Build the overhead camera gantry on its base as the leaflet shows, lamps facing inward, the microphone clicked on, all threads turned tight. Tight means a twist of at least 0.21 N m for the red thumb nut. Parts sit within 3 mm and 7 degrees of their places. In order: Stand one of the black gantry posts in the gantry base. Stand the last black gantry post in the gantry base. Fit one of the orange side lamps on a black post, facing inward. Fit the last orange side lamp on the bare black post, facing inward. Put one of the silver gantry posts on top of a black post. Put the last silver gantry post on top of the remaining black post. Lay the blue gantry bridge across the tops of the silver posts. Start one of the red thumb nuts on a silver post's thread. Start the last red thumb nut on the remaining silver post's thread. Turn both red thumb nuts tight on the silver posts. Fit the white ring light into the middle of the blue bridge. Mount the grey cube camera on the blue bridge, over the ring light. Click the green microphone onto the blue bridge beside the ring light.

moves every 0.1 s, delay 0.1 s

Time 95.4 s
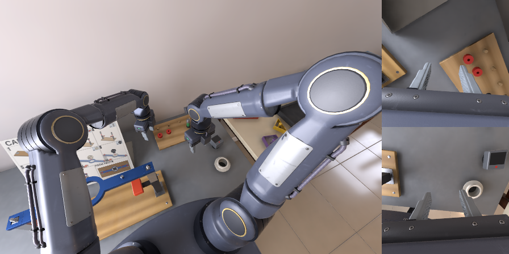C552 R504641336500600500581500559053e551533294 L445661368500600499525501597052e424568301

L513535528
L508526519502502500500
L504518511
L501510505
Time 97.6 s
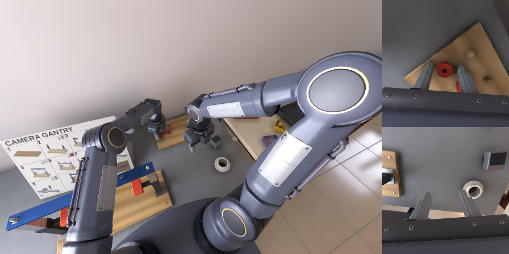C552 R504640336500600500581500559053e550533294 L451684382500600500532500595045e434593313

L500500499
L500500499500500500460
L500499499500500500460
L499499499500500499460
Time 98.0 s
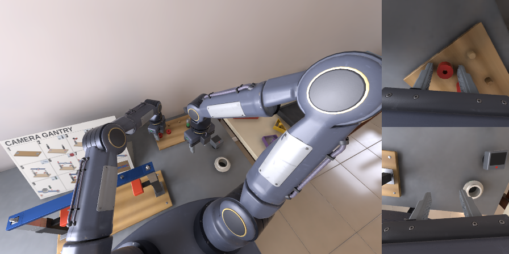C552 R504640336500600500581500559053e550533294 L451685382500600500532500595045e434593313

hold
L500499499500500500500
L500499499500500500469
L500499499
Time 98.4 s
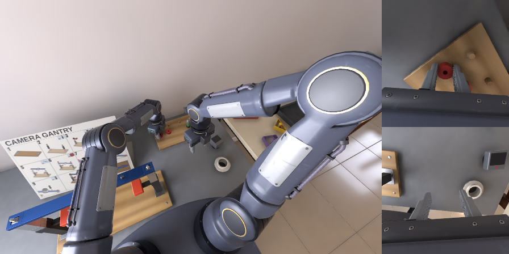C552 R504640336500600500581500559053e550533294 L451684382500600500532500595027e433594313

hold
hold
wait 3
L499492499
L499484498
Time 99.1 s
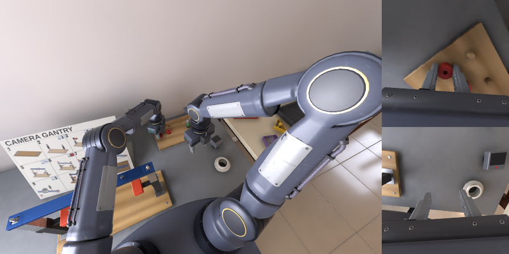C552 R504640336500600500581500559053e550533294 L451684382501600499531500595026e433594313

L497471495
L494460490e489471490
L488451482e482460483
L482450474e478455477
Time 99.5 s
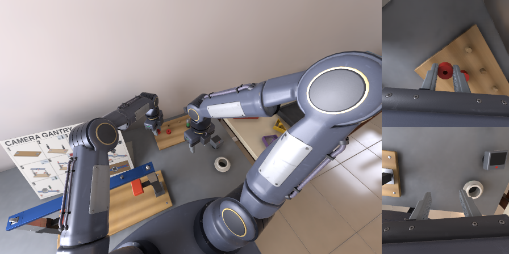C552 R504640336500600500581500559053e550533294 L449670379501600500532500595026e431585310

L478454468e477455472
L476457464e477457468
L474459460e477459464
L473464459499499500500e478465462
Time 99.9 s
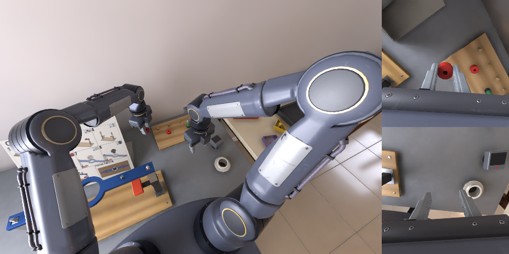C552 R504641336500600500581500559053e550533295 L439651366501600500531499595026e421564297

L471466457499496500500
L471469456499490500500
L469471455500481500500
L469473454500474500500
